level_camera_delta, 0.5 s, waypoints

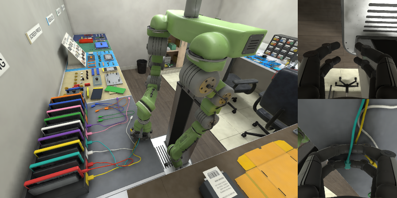R -19 669 468, -8 100 2, -99 -8 9, 0, tips 19 1 128, 18 11 128, -18 11 129, -18 -11 129. L 259 1033 473, 25 96 9, -35 0 94, 30, tips 18 23 147, 18 -23 147, -18 -23 147, -18 23 147. Base. Camera 1495, 3 63 78, 100 -4 0

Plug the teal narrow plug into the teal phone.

R500482500500500500500t500512489i500478485m500475481r500525483 L500500500500500500501t500500499i500500500m500500500r500500501
